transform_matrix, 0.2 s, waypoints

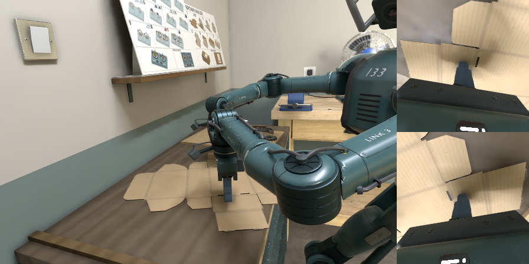R 523 -141 815, 1 -1 -100, 17 -99 1, 0. L 461 114 815, 0 0 -100, 16 -99 0, 0. Base. Camera 374 729 1165, 24 -94 -26, -97 -23 -7
right matrix: 0.985 0.170 0.006 0.523 0.170 -0.985 -0.006 -0.141 0.005 0.007 -1.000 0.815; gripper: 0.000
left matrix: 0.987 0.164 0.000 0.461 0.164 -0.987 0.003 0.114 0.001 -0.003 -1.000 0.815; gripper: 0.000
base: 0.000 0.000 0.000

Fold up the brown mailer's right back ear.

right matrix: 0.986 0.169 0.002 0.523 0.169 -0.986 -0.006 -0.141 0.001 0.007 -1.000 0.808; gripper: 0.001
left matrix: 0.987 0.163 -0.007 0.461 0.163 -0.987 0.001 0.114 -0.007 -0.002 -1.000 0.810
